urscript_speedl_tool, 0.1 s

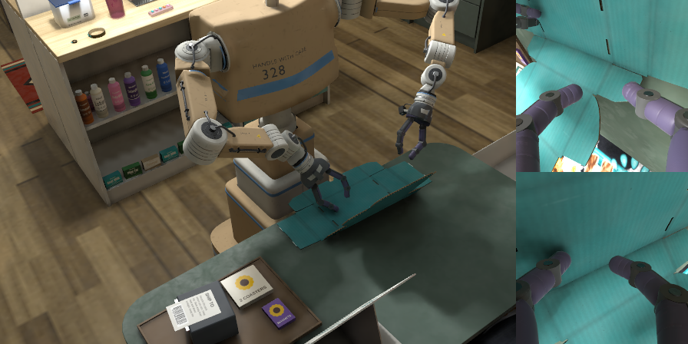R 138 1155 1254, 65 74 -15, 71 -54 45, 34, tips 0 -36 151, 0 14 147. L 341 1092 1363, -40 68 -61, 71 66 26, 35, tips 0 26 146, 0 -25 147. Base. Camera 1196, -6 64 77, 100 9 0

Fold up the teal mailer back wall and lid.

speedl(in_tool([-0.042, 0.031, 0.038, 0.21, 0.75, 0.01]), a=5) # right
rq_move(183) # right
set_thumb([0.000, 0.041, -0.001]) # right
set_index([0.000, 0.000, 0.000]) # right
speedl(in_tool([0.185, -0.011, 0.016, -0.21, -0.08, -1.17]), a=5) # left
rq_move(199) # left
set_thumb([0.000, -0.017, -0.004]) # left
set_index([0.000, 0.000, 0.000]) # left
set_base([0.000, 0.000, 0.00])
